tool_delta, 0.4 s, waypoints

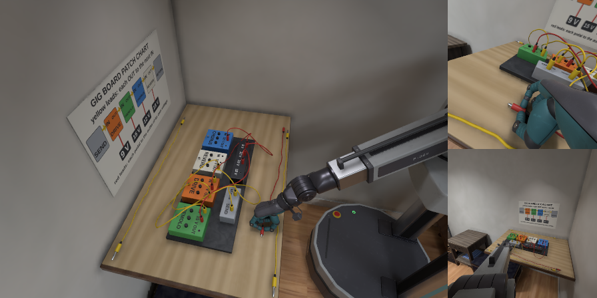R 129 897 439, -7 94 -33, -98 0 21, 0, tips 19 37 104, 23 57 103, 7 32 71, -8 28 65, -17 31 57. Base. Camera 902, -1 72 69, 100 1 0

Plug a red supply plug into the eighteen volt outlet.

R510506461501491498500t500505497i497496498m500501499r500501498l501500501 B500500500
